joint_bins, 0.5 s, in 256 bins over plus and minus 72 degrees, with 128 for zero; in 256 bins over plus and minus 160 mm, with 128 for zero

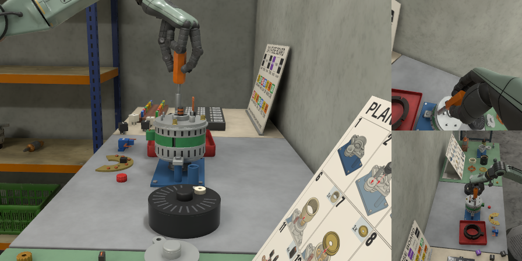R joints 6 14 106 -24 -91 37, 622 -129 255, 0 1 -100, 64 -76 0, 20, tips 18 37 148, 31 77 150, 8 76 149, -13 50 68. Torso joints 817. Base. Camera 238 -950 323, 45 86 -25, 89 -46 2

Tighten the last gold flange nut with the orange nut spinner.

120 140 111 107 104 176 59 127 120 129 129 134 129 128 134 129 128 128 129 128 128 128 128
